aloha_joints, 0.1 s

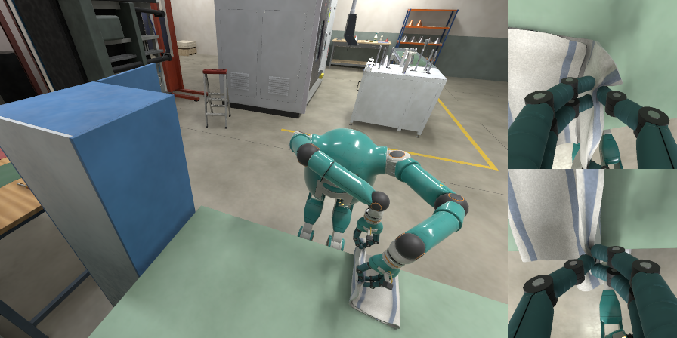R joints 136 19 -100 76 -60 69 -13, 457 143 922, 0 6 -100, 0 -100 -6, 0, tips 0 -7 146, 12 7 148, -12 5 147. L joints 108 54 -75 69 -73 82 -52, 619 150 923, 0 -25 -97, 1 -97 25, 0, tips 0 12 145, 12 -5 146, -12 -4 146. Torso joints 411. Base. Camera 1179 -63 1706, -76 -30 -57, -38 93 2
[1.893, 0.951, -1.317, 1.206, -1.273, 1.426, -0.902, 0.00, 0.000, 0.012, 0.145, 0.012, -0.005, 0.146, -0.012, -0.004, 0.146, 2.374, 0.332, -1.738, 1.321, -1.054, 1.205, -0.225, 0.00, 0.000, -0.007, 0.146, 0.012, 0.007, 0.148, -0.012, 0.005, 0.147, 0.411, 0.000, 0.000, 0.000]

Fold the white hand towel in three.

[1.851, 0.988, -1.299, 1.215, -1.255, 1.401, -0.945, 0.00, 0.000, -0.018, 0.127, 0.012, 0.018, 0.133, -0.012, 0.019, 0.133, 2.358, 0.281, -1.737, 1.265, -1.058, 1.202, -0.230, 0.00, 0.000, 0.024, 0.126, 0.012, -0.019, 0.133, -0.012, -0.018, 0.133, 0.411, 0.000, 0.000, 0.000]
